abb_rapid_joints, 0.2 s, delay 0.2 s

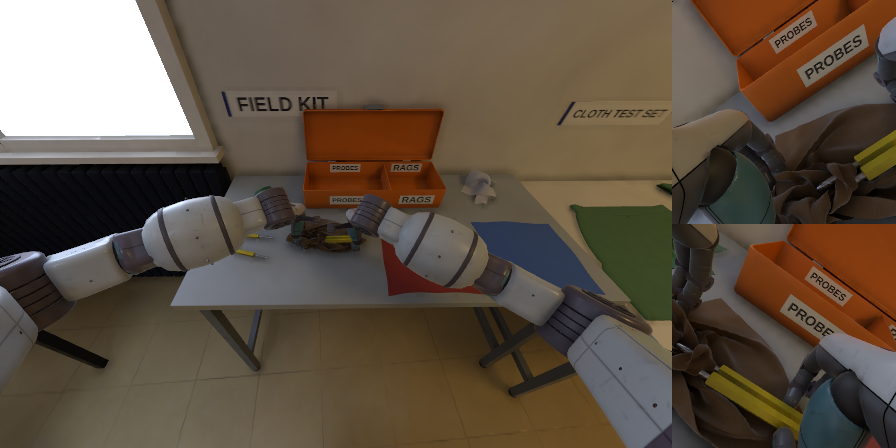R joints 69 33 -63 104 24 -77 58, 739 -60 825, 0 0 -100, 100 4 0, 12, tips 24 34 134, 26 79 136, 8 55 81. L joints 81 43 -77 105 32 -70 67, 748 127 840, 0 0 -100, -100 -1 0, 39, tips 22 -31 153, 29 -89 154, 6 -91 154. Torso joints 481. Base. Head 0 45. Camera 196 0 1447, 71 0 -71, 0 -100 0
T_ROB_R: MoveAbsJ [69.1,33.4,-62.8,103.6,24.1,-77.1,58.3], vmax, fine, tool0;
T_ROB_R: g_MoveTo 12.3;
T_ROB_R: Set_thumb [24.1,34.4,133.6];
T_ROB_R: Set_index [26.2,79.4,135.7];
T_ROB_R: Set_middle [8.4,54.9,81.2];
T_ROB_L: MoveAbsJ [81.1,42.9,-76.6,104.9,32.0,-70.3,67.0], vmax, fine, tool0;
T_ROB_L: g_MoveTo 39.0;
T_ROB_L: Set_thumb [21.7,-30.6,152.6];
T_ROB_L: Set_index [29.5,-89.1,153.9];
T_ROB_L: Set_middle [6.0,-90.9,154.0];
Set_torso [481.3];
Set_base [0.0,0.0,0.0];
Set_head [0.1,45.1];

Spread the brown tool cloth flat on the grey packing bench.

T_ROB_R: g_MoveTo 0.0;
T_ROB_R: Set_thumb [24.2,38.4,132.3];
T_ROB_R: Set_index [26.9,75.0,134.2];
T_ROB_R: Set_middle [8.4,54.9,81.1];
T_ROB_L: MoveAbsJ [81.0,42.9,-76.7,104.7,32.1,-70.2,67.0], vmax, fine, tool0;
T_ROB_L: g_MoveTo 58.0;
T_ROB_L: Set_thumb [21.3,-17.2,153.1];
T_ROB_L: Set_index [30.5,-96.4,154.2];
T_ROB_L: Set_middle [6.0,-96.0,154.3];
